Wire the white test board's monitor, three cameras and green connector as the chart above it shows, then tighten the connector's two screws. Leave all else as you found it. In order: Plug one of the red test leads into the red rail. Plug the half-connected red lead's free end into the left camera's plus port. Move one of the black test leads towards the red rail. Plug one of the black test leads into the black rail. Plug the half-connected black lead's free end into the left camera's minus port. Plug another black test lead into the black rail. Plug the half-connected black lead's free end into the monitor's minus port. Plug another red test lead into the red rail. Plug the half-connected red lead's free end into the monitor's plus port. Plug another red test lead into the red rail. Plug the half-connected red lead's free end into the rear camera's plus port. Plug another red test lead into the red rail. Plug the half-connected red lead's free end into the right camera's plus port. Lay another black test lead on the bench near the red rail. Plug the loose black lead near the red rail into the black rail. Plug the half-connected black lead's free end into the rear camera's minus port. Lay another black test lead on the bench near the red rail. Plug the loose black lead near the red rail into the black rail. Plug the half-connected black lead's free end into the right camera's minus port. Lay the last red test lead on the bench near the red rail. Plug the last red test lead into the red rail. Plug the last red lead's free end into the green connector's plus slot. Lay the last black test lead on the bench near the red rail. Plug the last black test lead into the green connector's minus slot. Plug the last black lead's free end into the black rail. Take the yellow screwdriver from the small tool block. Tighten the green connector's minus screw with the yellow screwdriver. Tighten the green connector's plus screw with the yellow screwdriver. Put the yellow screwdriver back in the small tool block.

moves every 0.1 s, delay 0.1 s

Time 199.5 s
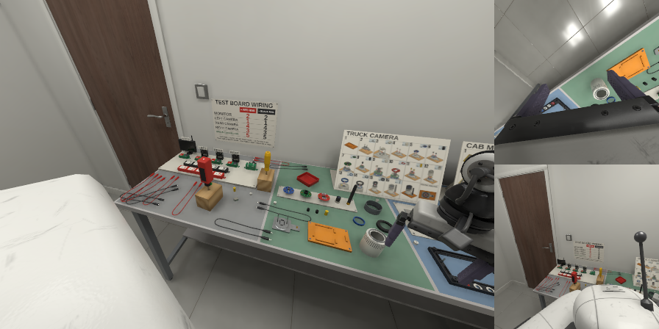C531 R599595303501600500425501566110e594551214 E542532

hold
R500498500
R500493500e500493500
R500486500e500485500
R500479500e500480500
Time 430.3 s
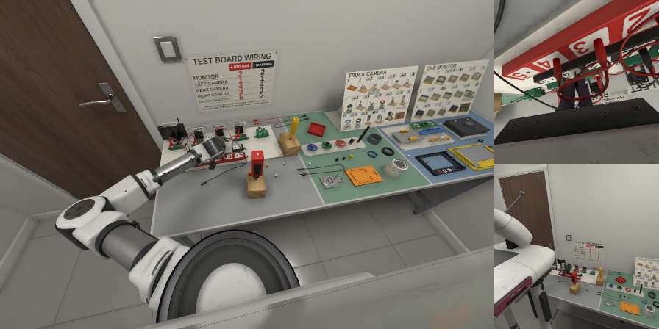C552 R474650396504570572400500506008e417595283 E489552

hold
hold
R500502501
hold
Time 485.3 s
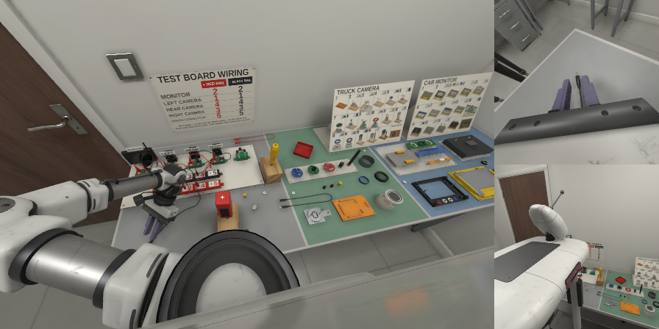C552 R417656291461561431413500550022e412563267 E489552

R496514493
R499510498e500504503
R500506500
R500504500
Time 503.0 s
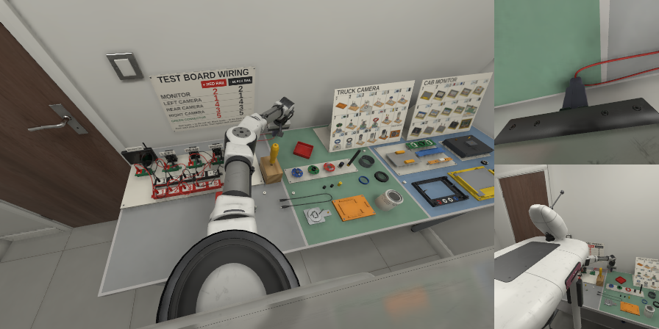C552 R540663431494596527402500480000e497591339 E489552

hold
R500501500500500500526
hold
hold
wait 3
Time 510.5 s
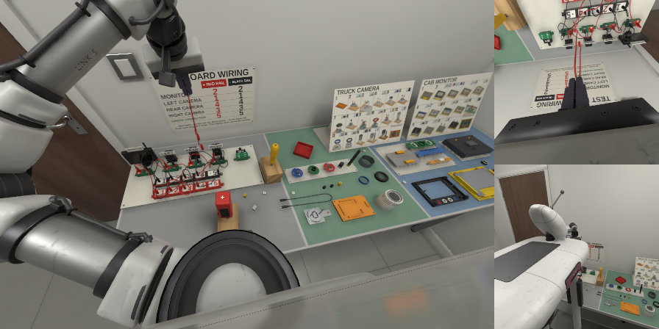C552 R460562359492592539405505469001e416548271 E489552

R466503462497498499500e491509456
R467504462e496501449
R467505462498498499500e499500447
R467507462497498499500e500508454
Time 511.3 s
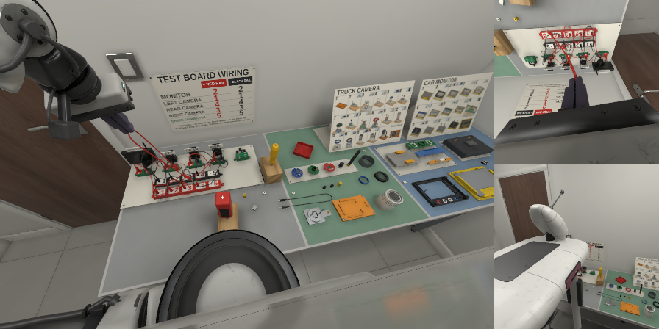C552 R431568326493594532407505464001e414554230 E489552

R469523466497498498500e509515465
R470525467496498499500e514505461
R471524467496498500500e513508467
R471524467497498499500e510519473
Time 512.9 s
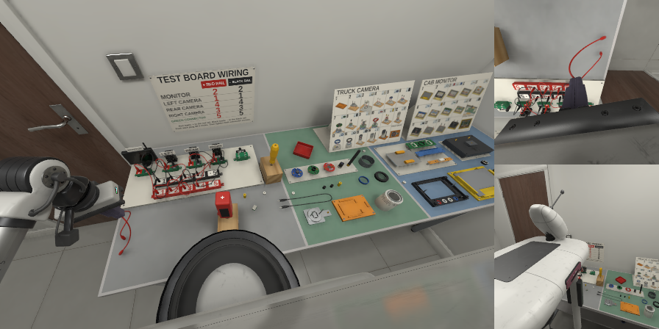C552 R415618297497599510411502455000e422580203 E489552

R538527519498500499500e488508525
R537530518497500499500e488513528
R535531517498500499500e490512528
R533535516498500499500e491515529
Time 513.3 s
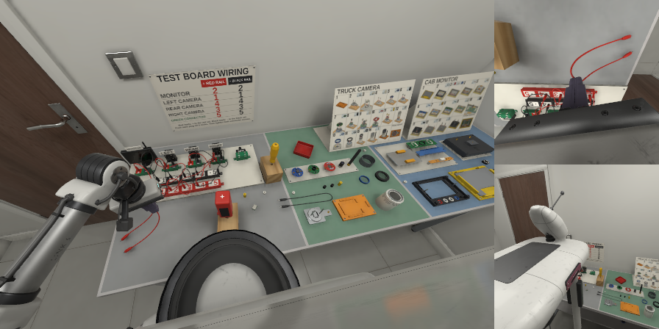C552 R432630305498600506411501455000e417584213 E489552

R531537515497500499500e491516530
R529537514497501499500
R527536513497501499500
R522533510
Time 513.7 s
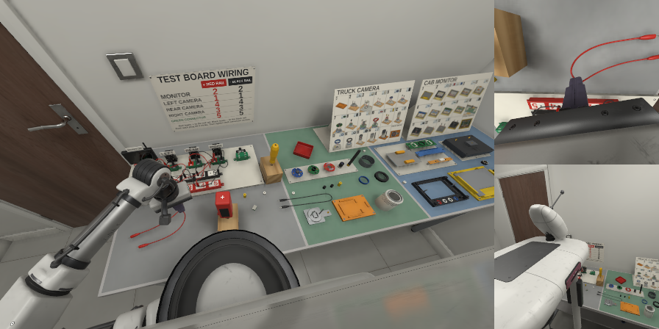C552 R445647312499600502411500455000e413591227 E489552

R517530508
R511525505
R507519503
R504512502
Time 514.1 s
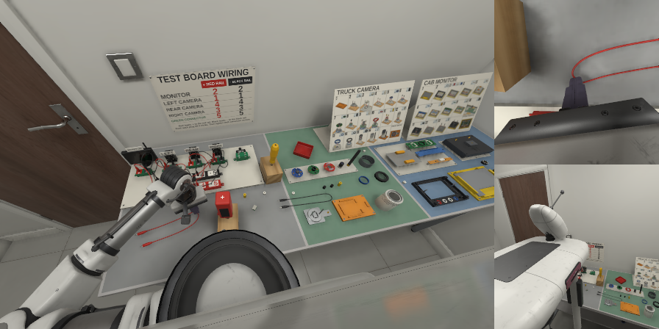C552 R453660316500600501410500455000e413599235 E489552

R501506501
R500502500
hold
hold
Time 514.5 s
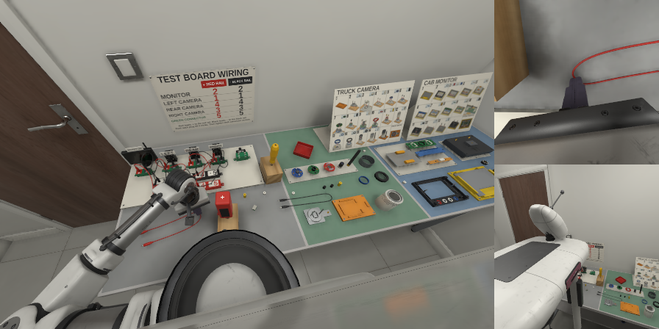C552 R454664316500600501410500455000e413601236 E489552

R500500500499500500522
hold
hold
hold
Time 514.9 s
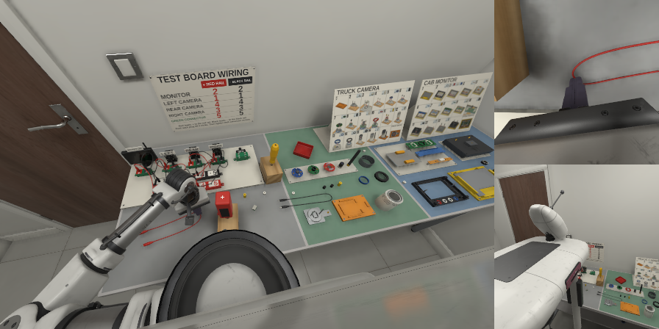C552 R454664316500600500410500456000e413601236 E489552

hold
hold
hold
hold
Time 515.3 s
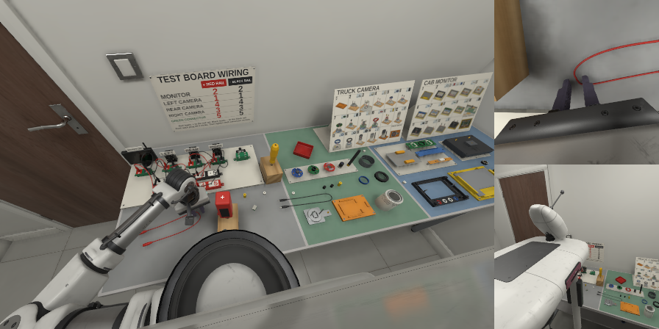C552 R454664316500600500410500455022e413601236 E489552

R500487500
R499473500e496485501
R498460499499502499500e495478503
R495456498497505499500
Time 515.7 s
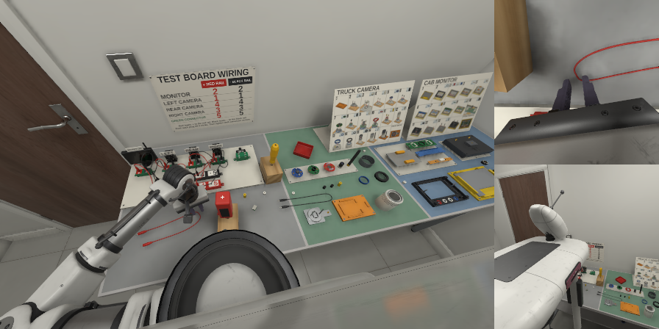C552 R454658316500600500410500456022e412598236 E489552

R487469495493514498500
R480485493488522496500
R477494491486525496500e497480513
R477497490485526498500e495466515
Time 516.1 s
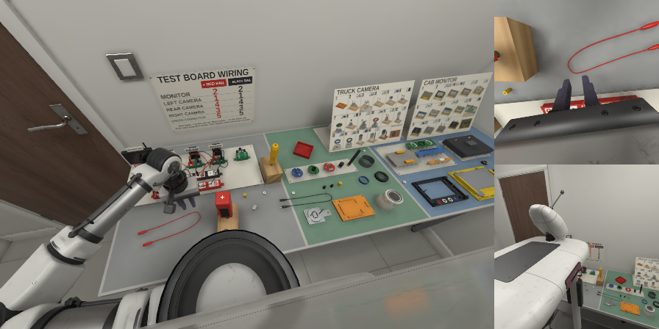C552 R449644314502599489403500474022e410589238 E489552

R477498490485526500500e496462520
R477498491486526501500e499460522
R476499491486526502500e501458523
R476500491486526504500e503462524
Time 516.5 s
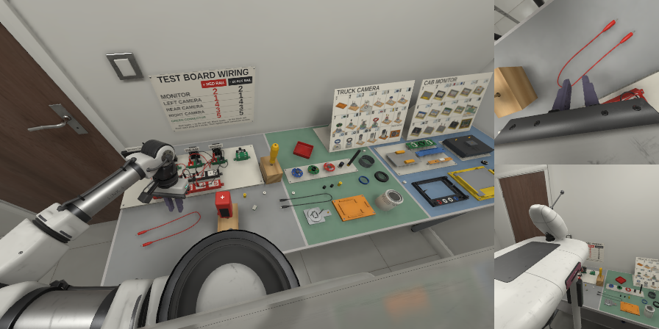C552 R439643310496595468401500514022e409573246 E489552

R477501491487526506500e504474523
R477503492487526507500e503485519
R477503492488526508500e503489516
R477504492489526509500e503490513
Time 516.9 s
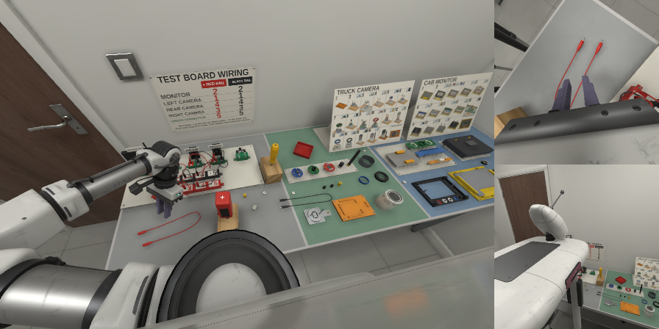C552 R429644306473585455414500551022e410562256 E489552

R477505491489526510500e503490512
R478506492490526511500e503490511
R480506493492524511500e503491509
R482507494494521510500
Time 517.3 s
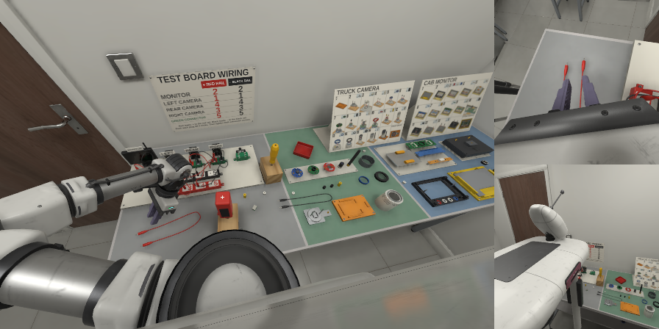C552 R418646303444572458440500580022e412557261 E489552

R487512495497516507500
R493515497498509504500
R497510499499504502500
hold
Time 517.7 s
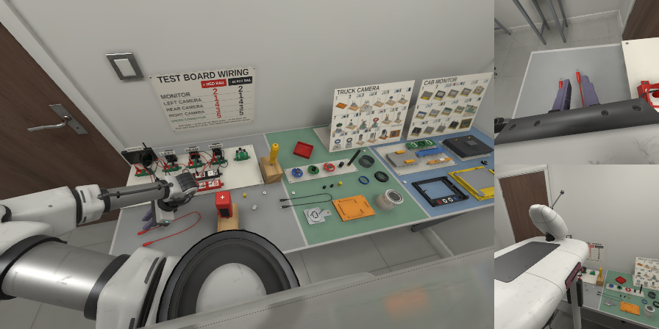C552 R412651301428562469461500592022e412557263 E489552

hold
hold
R494505497
R487509494500499500500
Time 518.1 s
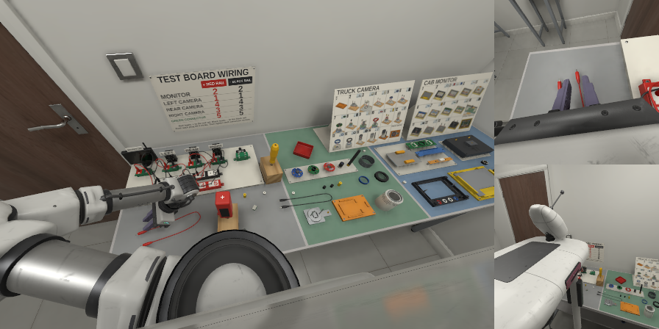C552 R412652301427562470462500593022e412558264 E489552

R483513492
R483516492500499500500
R487516494
R493514497
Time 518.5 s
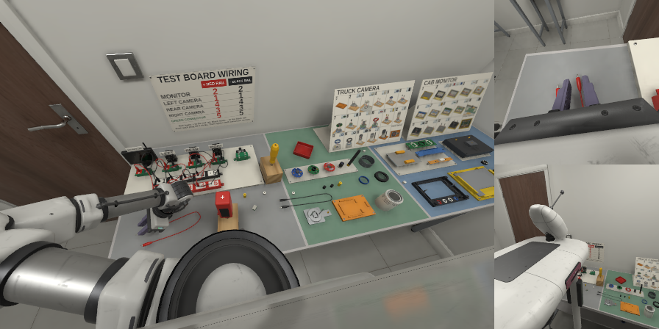C552 R406657297428562469461500592022e411560261 E489552

R498510499
R500506500
R500505500
R500504500
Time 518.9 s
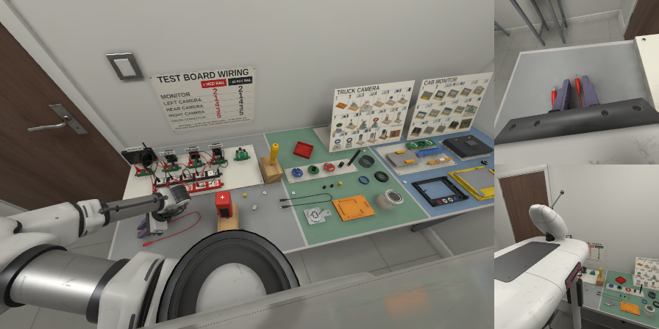C552 R404662297428561469461500592022e411563260 E489552

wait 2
R500501501500500500478
R499501500
hold
R499501500
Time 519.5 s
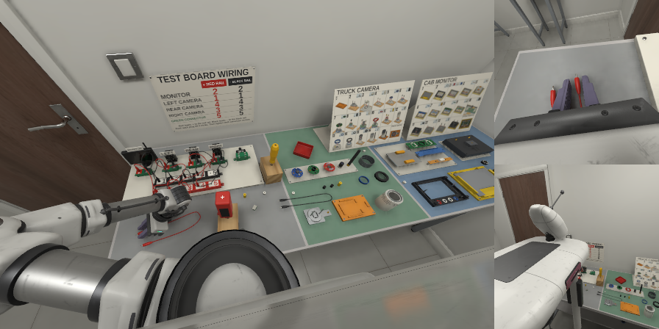C552 R404662297427561469461500592021e410564261 E489552

hold
hold
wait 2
R500489500500500499500
R500476500501499498500
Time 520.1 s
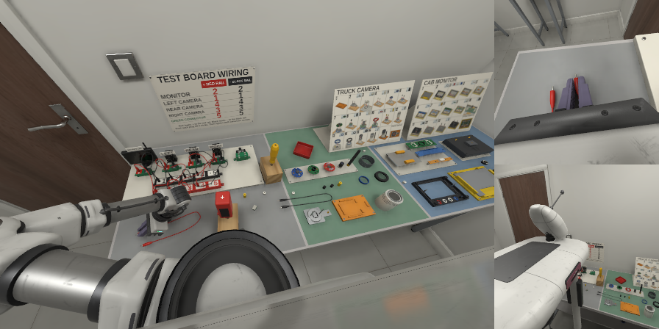C552 R404661297428562469461500592008e411562260 E489552

R500463500503497494500e503472472
R502456501505495489500e505473459
R510456508508493484500e507476459
R520463517510492480500
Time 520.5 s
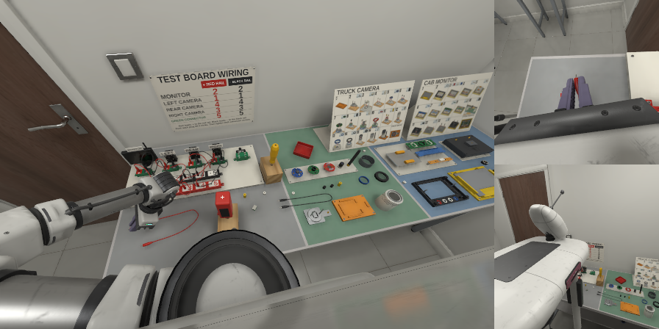C552 R406643298441575470454499589008e413551245 E489552

R530473526512491478500
R538482532514490477500
R542486534515490477500
R542487535515490478500e496516497
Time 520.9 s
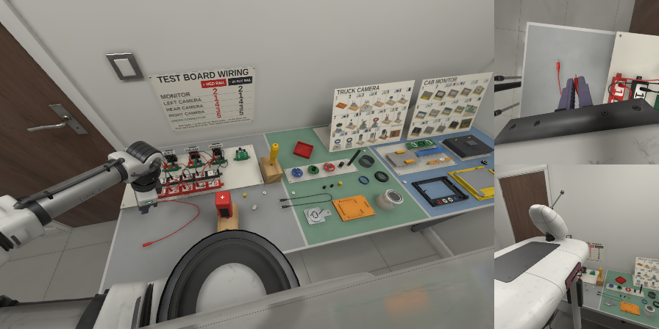C552 R419634309468593479444499583008e413551239 E489552

R542490535516490479500e495520497
R542494535517490479500e494528494
R543499535518490479500e495532496
R544502536519490480500
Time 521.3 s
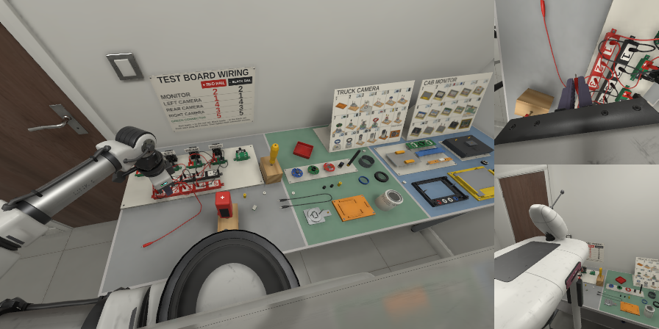C552 R437630324500600501432499574008e411559238 E489552

R544504536520490481500
R543506535520490482500
R541511533521490482500e502547494
R536517529521491484500e505549489
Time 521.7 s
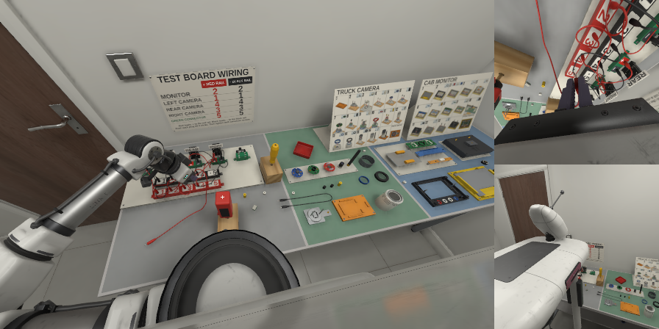C552 R455632339524592531422499563008e410576236 E489552

R523526517516493488500e508546485
R510534506509496493500e509539485
R503532501504498497500
R501525500
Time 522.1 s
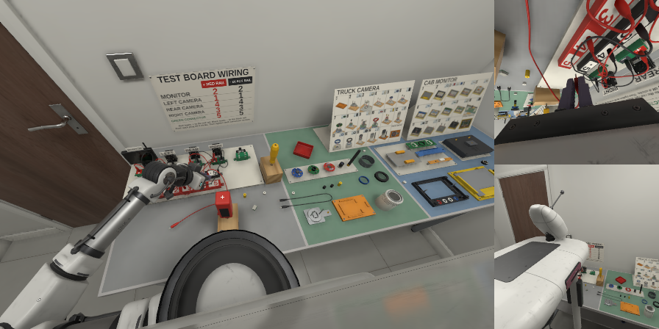C552 R463644345534579551417500556008e413595231 E489552

R500514500
hold
hold
hold
R501505499
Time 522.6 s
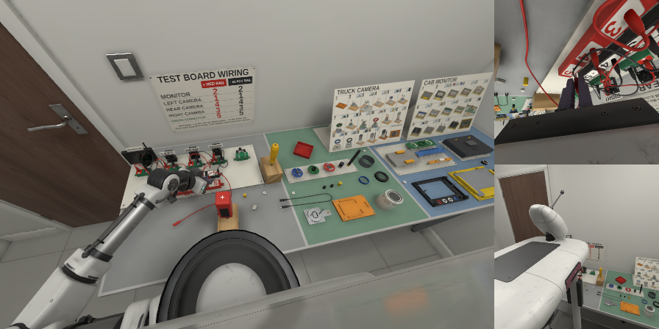C552 R463649345533579551416500555008e414599230 E489552

R502509499
R501509499
R500506500
R500504500
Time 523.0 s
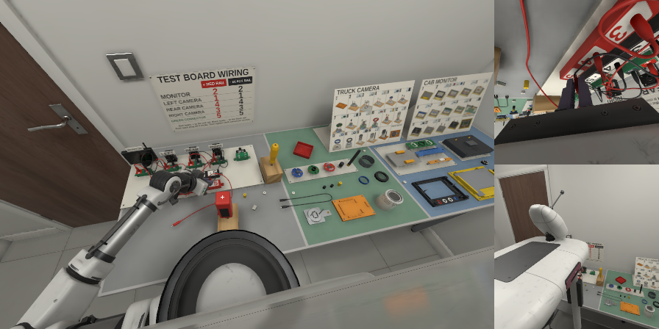C552 R463652345534579551417500555008e414601230 E489552

R500504500
hold
hold
hold
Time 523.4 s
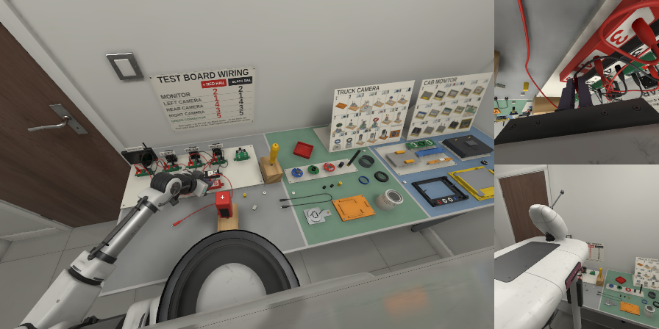C552 R463653345534579552417500555008e415602229 E489552

R500504500
R500506500
R499507500
R499507500
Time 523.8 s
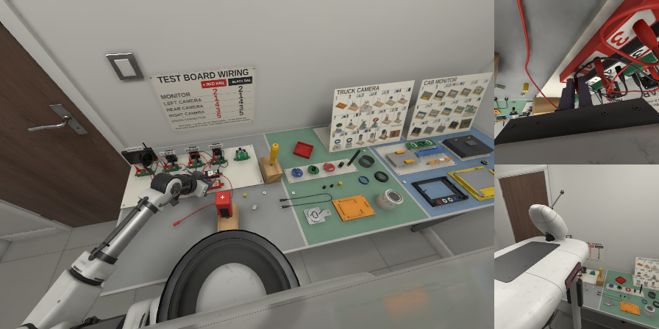C552 R463653345534579552417499555008e415602229 E489552

R499508500
R500509500
R500510500
R500509500
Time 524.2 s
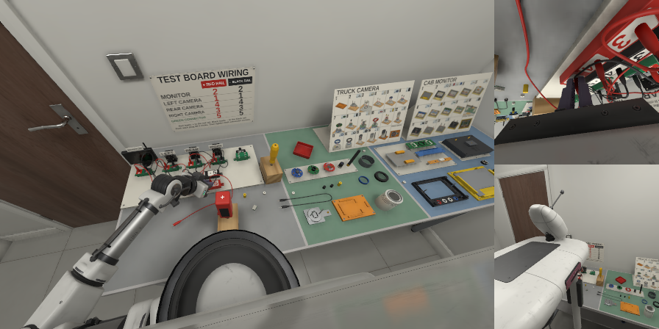C552 R463655345534578552416499555008e415603229 E489552

hold
hold
R500503500
R500500499
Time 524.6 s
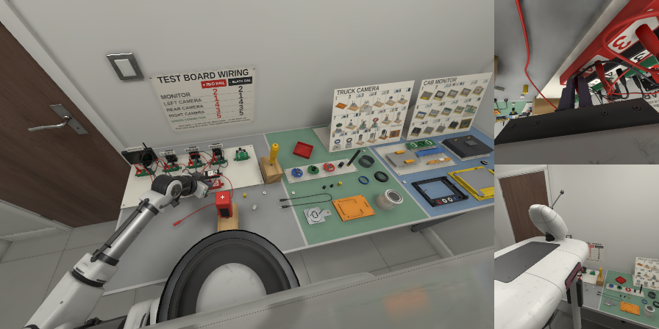C552 R463655345534578552416499555008e415604229 E489552

R500499499
hold
hold
R500500499500500500511
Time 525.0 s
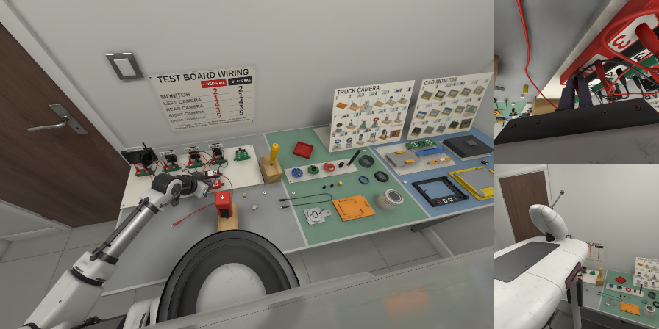C552 R463655345533579552416500555008e415603229 E489552

hold
hold
hold
hold
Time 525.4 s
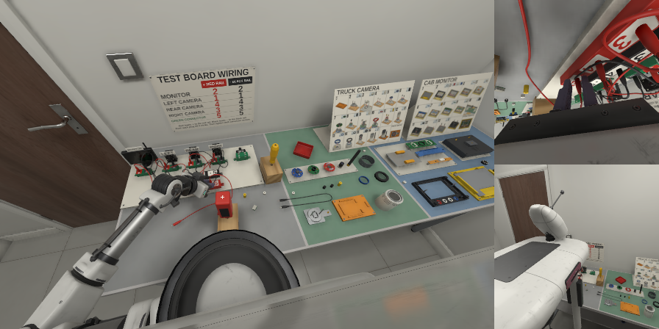C552 R463655345533579552416500555019e415603229 E489552

hold
R499501501
hold
R500500500
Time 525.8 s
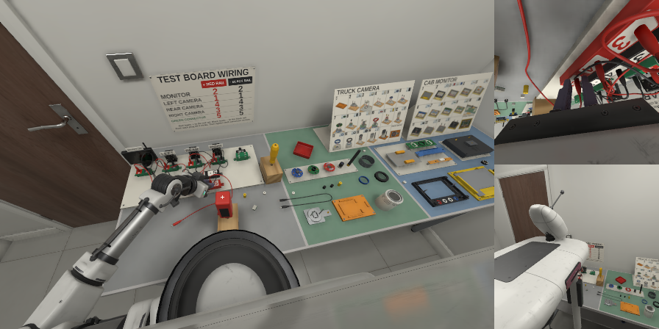C552 R463655345533579551416500555019e415603229 E489552

hold
hold
R496489495
R493477489
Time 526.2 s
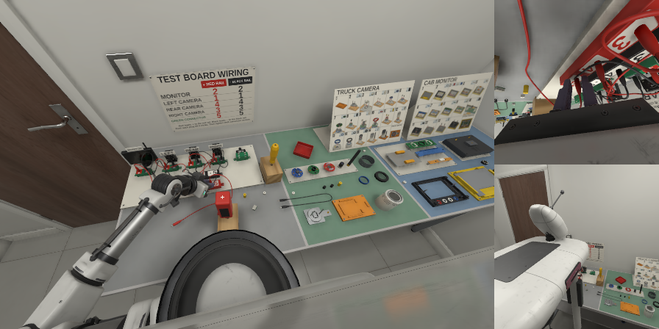C552 R463654345534579551416500555019e415603229 E489552

R491463487e498476484
R491453487499501500503e497470487
R491452487495502503500e494463494
R490457485490503506500e493457506
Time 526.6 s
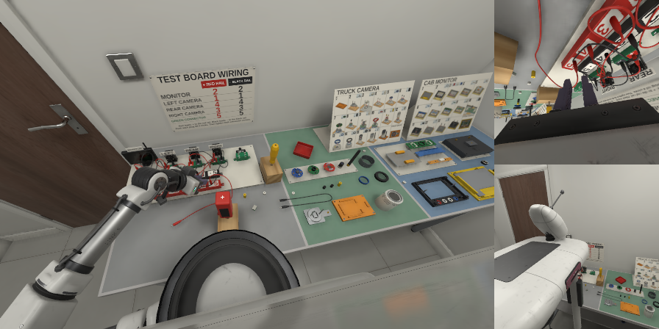C552 R459637339533580550417500556019e414593223 E489552

R487473480484505511500e492451514
R484489475480507515500e495448521
R482497473478508517500e497450523
R481500473478508518500
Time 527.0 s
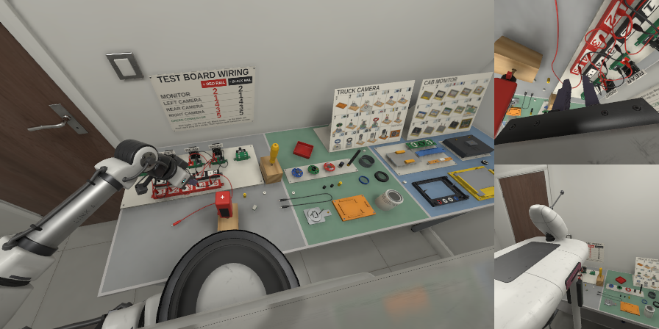C552 R453626329520594526422499562022e412572228 E489552

R481503473478509519500
R482507473478509520500
R482510474479508521500e505466535
R483513475480508522500e504478538
